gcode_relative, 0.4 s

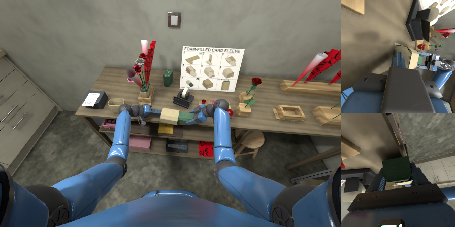R 579 -121 40, 17 62 -76, -96 26 0, 64. L 628 76 34, 32 -80 -51, -12 -56 82, 0. Base. Head 0 54. Camera 103 0 754, 58 0 -81, 0 -100 0

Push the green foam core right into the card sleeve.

T1 G91 G1 X1.9 Y10.7 Z-3.5 A4.2 B-1.3 C-0.1 S61.9
T2 G91 G1 X0.3 Y-0.2 Z-0.3
